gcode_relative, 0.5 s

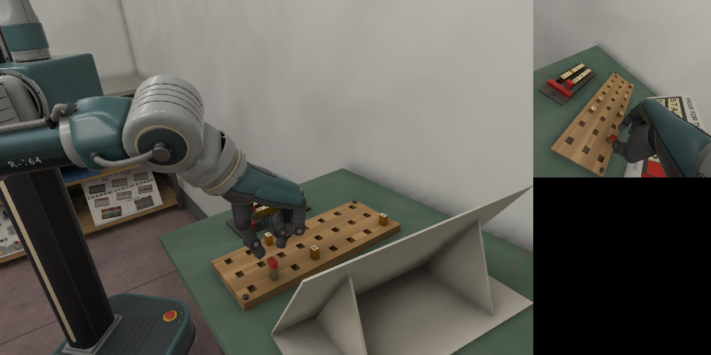R 630 -298 70, 0 0 -100, 72 70 0, 8, tips 15 30 124, 15 63 125, 6 43 74, -10 40 66, -22 39 60. Camera 738 -672 353, -24 87 -43, 97 23 -9

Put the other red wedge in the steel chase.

G91 G1 X0.4 Y-1.6 Z-20.4 A0.0 B0.0 C0.0 S8.6
